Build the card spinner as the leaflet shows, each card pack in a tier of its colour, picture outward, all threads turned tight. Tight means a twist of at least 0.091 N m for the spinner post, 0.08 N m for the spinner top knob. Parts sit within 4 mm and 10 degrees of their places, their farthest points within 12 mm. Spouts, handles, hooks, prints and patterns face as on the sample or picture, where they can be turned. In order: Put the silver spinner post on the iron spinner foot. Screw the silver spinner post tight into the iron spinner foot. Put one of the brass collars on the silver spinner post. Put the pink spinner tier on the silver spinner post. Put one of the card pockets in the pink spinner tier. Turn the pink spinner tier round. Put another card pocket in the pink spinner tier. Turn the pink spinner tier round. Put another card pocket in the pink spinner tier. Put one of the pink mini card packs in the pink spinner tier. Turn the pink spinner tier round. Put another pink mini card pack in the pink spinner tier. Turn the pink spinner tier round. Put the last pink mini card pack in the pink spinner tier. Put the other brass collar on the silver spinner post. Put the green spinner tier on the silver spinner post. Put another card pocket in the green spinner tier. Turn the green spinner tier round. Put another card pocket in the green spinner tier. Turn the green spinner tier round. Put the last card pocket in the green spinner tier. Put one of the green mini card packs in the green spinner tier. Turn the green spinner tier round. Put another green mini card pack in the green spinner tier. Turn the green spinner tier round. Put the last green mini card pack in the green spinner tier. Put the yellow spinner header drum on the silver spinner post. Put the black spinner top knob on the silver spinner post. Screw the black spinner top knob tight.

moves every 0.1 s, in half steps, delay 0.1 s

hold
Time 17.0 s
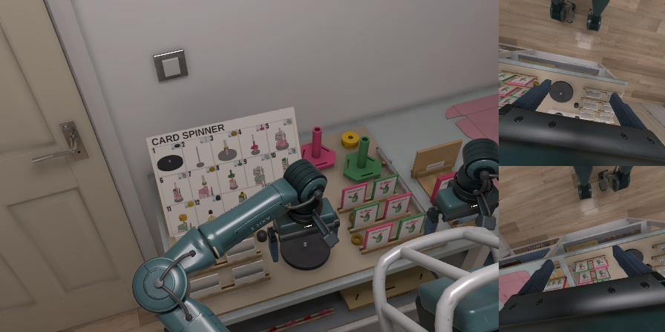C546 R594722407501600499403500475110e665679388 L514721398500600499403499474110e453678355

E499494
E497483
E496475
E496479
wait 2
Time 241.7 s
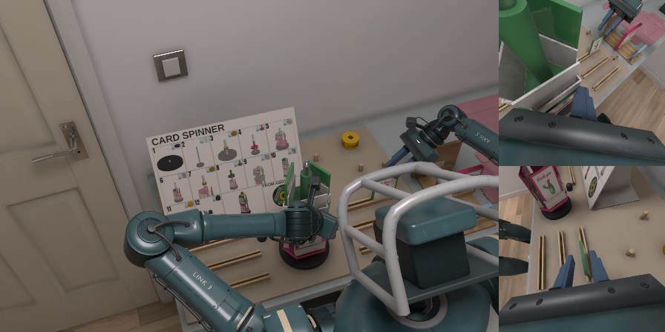C546 R584767492432571480472500596028e655723436 L532746438539571559583500445000e441686385

R498510499 L503496490
R496522499e497498503 L505492476
R494536498e495506503 L496484465501510498500
R494542500 L483480459502522499500
R494536498500498500500 L467482469503528497500e457496420
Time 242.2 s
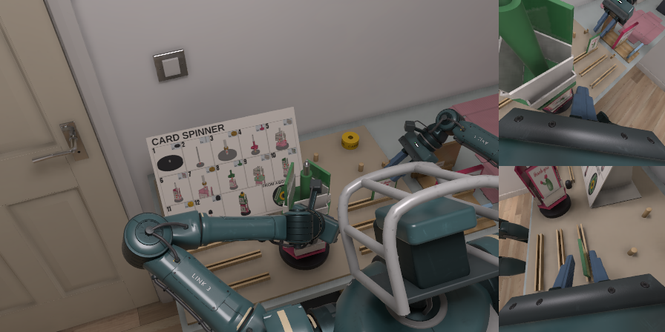C546 R583771492432571480472500596028e654724437 L533744434541570558582500442000e440686382

R496522499 L458484486504532495500e457502412
R498514499501500498497 L453484497504532495500e461520422
R498510499501500498496 L452484498504532495500e462546437
R500504500500500500497 L452484498504534495500e463564447
L451486496503536497500e469572457
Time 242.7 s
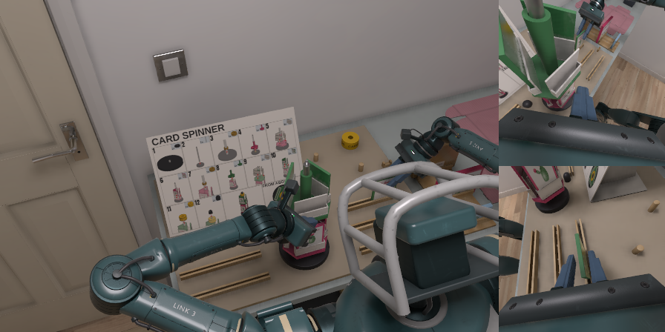C546 R582777491433571479471500596024e653726437 L521739430558567546563499422000e428690361

R500500500500500500497 L446486492505538497500e479564465
R500500500 L442484491506540495500e486552471
R500500500500500500497 L450486493506534495500
R500500500 L468490495503524497500
R500500500500500500497 L484494497502514499500
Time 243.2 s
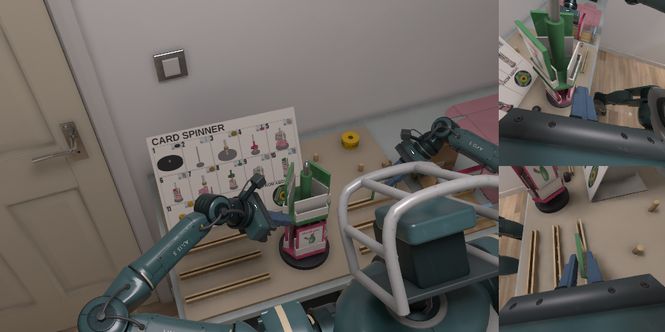C546 R582778491433571479471500596016e653726437 L507735428574562527534500406000e423705352

hold
R500500500500500500497 L500500500
hold
R500500500500500500497
hold
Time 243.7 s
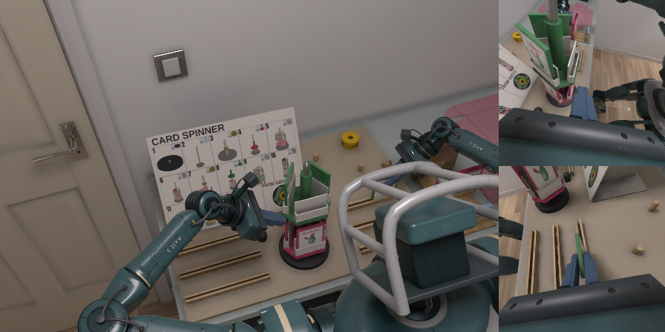C546 R582778491433571479471500596010e653726437 L505734428576561523528500404000e423706352

hold
R500486500
R500470500
R499444498
R496424493
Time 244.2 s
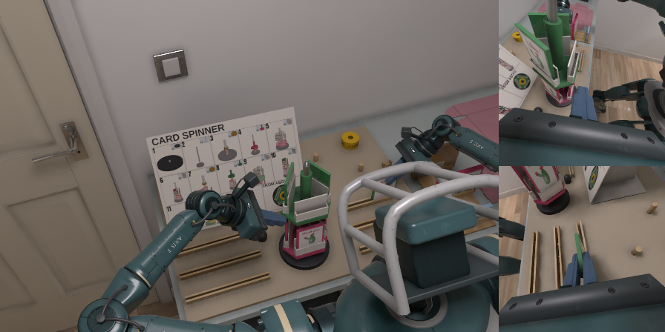C546 R582775491433571479471500596007e653725437 L505735428575562523528500404000e423706352

R481416473
R464420452
R456426439
R451432431
R448434428e515472490
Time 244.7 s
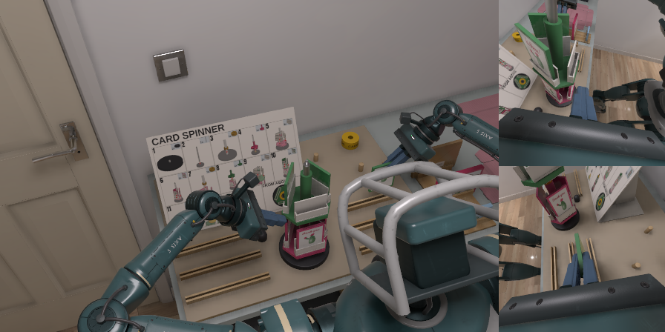C546 R576754482433571480471500596007e658718434 L505734428576562523528500404000e423706352

R448434428499502502500
R450434431
R450436431
R448434428500500500500
R448436428
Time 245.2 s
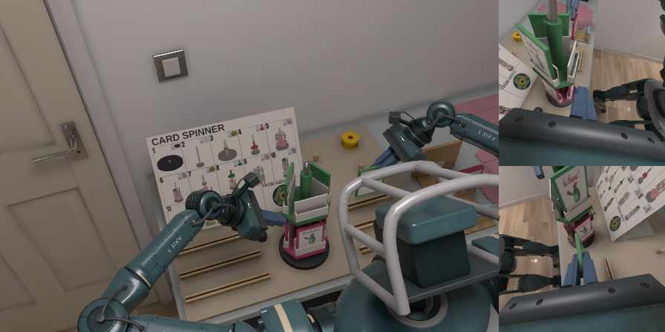C546 R562737464432571481472500596007e660712433 L505735428575562523528500404000e423706352

R448436430
R445440434e470460516
R441454445
R437470458
R433484474
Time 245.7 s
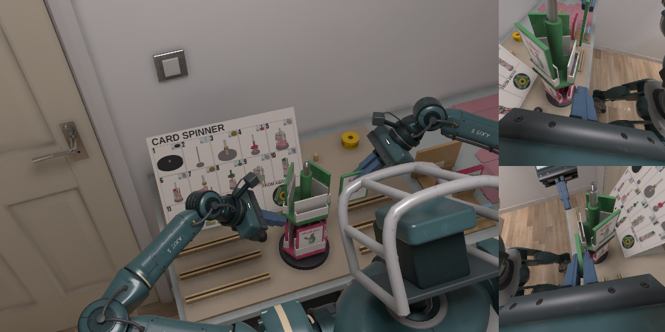C546 R547721446432571481473500596007e653703437 L505735428575562523528500404000e423706352

R430496483
R428502489
R432504490
R446504492
R464502496
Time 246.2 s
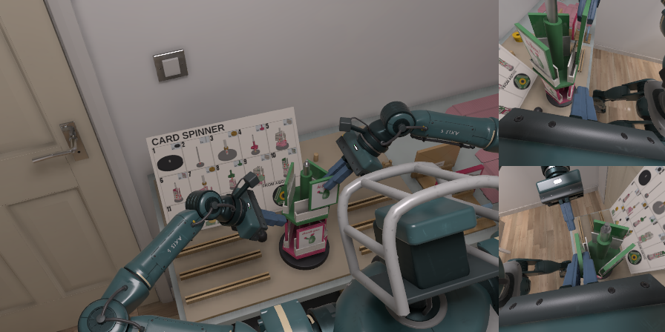C546 R528719441432571481473500596007e637698445 L505735428575562523528500404000e423706352

R482500499
hold
hold
hold
hold
R498504506
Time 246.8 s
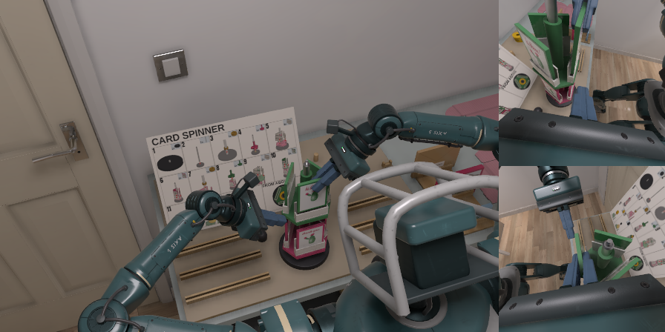C546 R523720441432571481473500596007e633697446 L505734428575562523528500404000e423706352

R499508510
R498512508
R499516502
R501520498
R501522498e509502498
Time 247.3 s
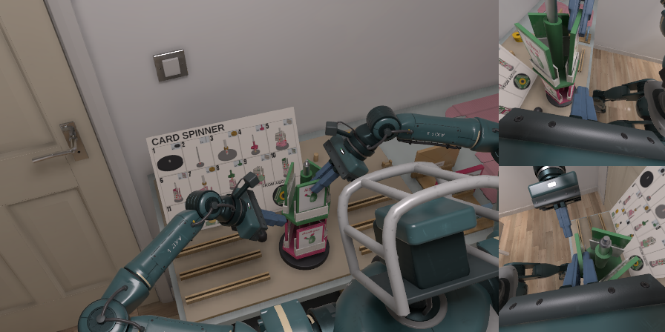C546 R523723442432571481473500596007e633699446 L505735428575562523528500404000e423706352

R501522496
R501518496
R501512498
hold
hold
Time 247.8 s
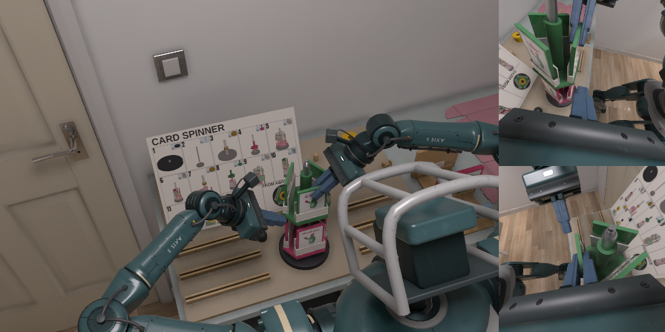C546 R523727441432571481473500596007e634700446 L505735428575562523528500404000e423706352

hold
hold
R500500500500502500511
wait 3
R504494501
R508484502
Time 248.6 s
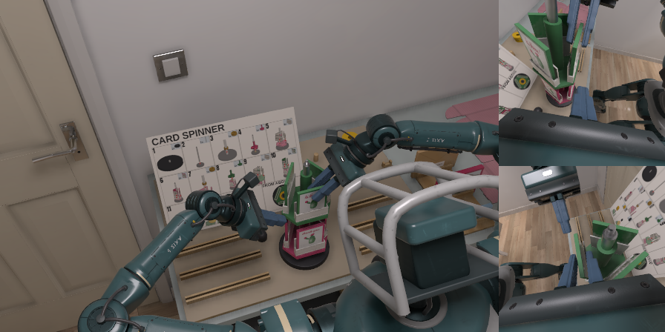C546 R523727441432571482473500596018e634700446 L505735428575562523528500404000e423706352

R519468506
R536454511
R552448515499496502500
R563450521497488503500
R547470539496476507500
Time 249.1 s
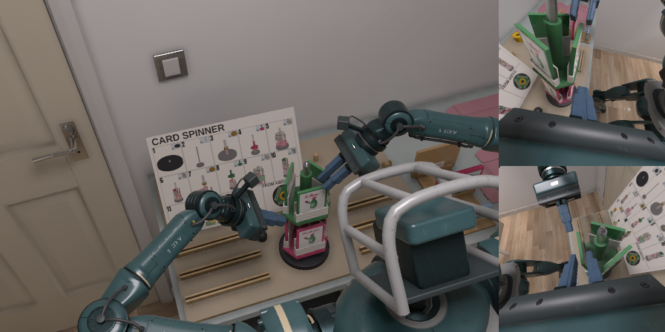C546 R530718443432571481473500596018e639698444 L505734428576561523528501404000e423706352

R511500568495462511500
R485528585492454512497
R478546583492452512500
R485554558494458513497
R493554525495468509500
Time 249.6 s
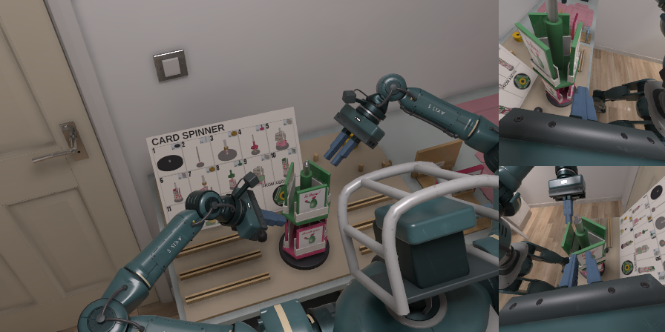C546 R534719460437562454442501581015e629708449 L505735428575562523529500404000e423706352

R495542503496480505497
R492524493499490502500
R490510491500498500497e496500501
R491504489500500500500e500496500
R491500489e500498500
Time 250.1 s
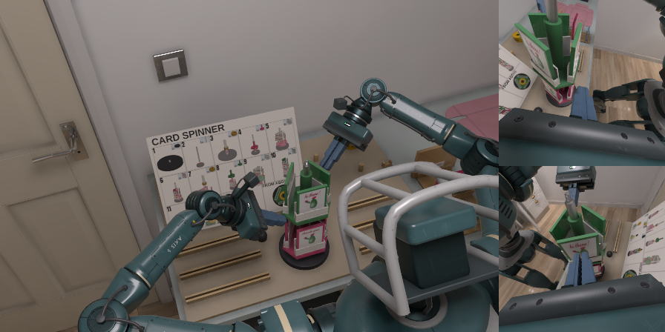C546 R532728462443557441429500570000e621714451 L505735428575562523528500404000e423706352

R489500488e498496501
R488498490e496500501
R490500491e496502501
R494502492e498498501
Re500498500
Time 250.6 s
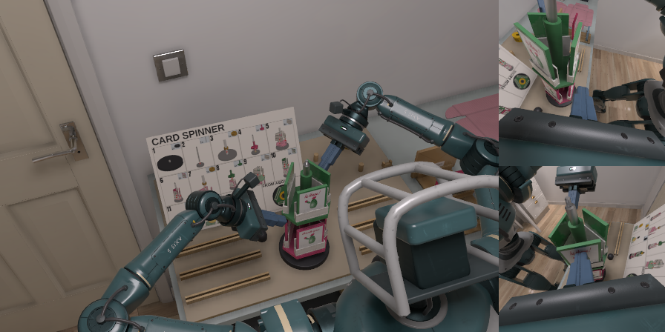C546 R529728460443557441429500570000e621714451 L505735428575562523528500404000e423706352

R505496504 Le500496500
R513494514
R518488522
R520490523
R516490517
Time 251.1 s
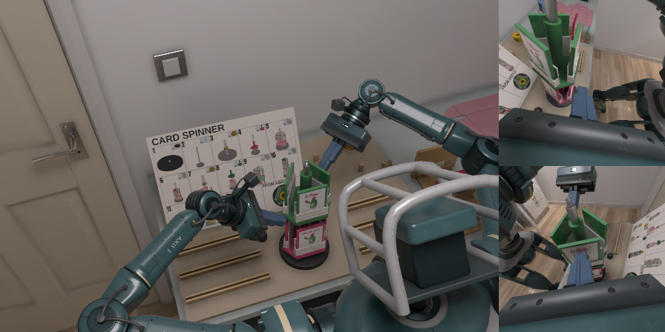C546 R531727462443557441429500570000e621712451 L505735428575562523528500404000e423706352

R508496507
hold
hold
hold
hold
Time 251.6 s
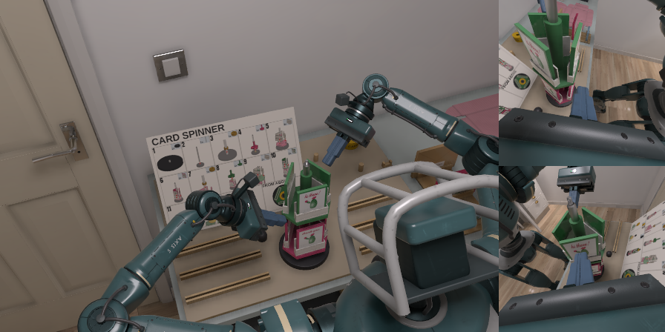C546 R533725464443557441429500570000e622712451 L505735428575562523528500404000e423706352

hold
R502506509500506500500 L495490503
R504512520500514500500 L488476505501500498500
R510524536501526498500 L476456510502500494500
R514534552501538498540 L466436517502500492540
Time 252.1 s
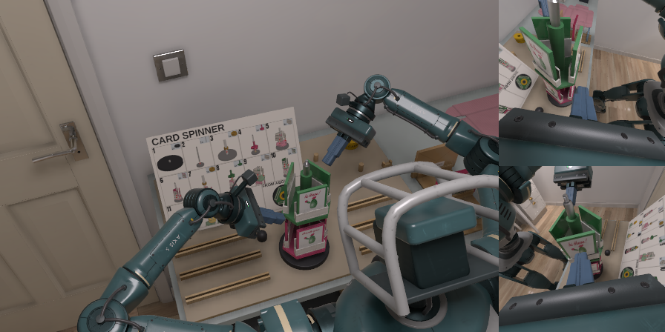C546 R534727466440557444432500574000e623712451 L504732429576561523528500404000e423706352

R518546572501552498540 L456418520502500492540
R523556586501564498540 L451410523503500490540
R527560593501568498540 L450406523503500490540e505478510
R530562596501570498540 L451406523503500490540e506476514
R531560599501570498540 L456412520503500490540e507478519
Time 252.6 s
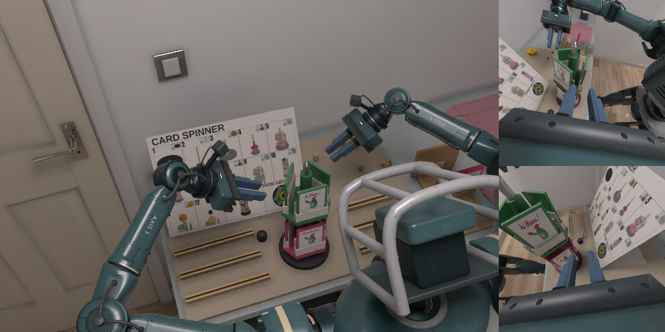C546 R539740485422559480475501597026e637717447 L492711434580554524529500404027e423702352

R532560597501570498539 L461426518502502492540e507480519
R534562598501570498500 L471450512502500494535
R536562596499572498500 L483468508501500496500
R535560592499570498500 L493486504
R535556587499566498500
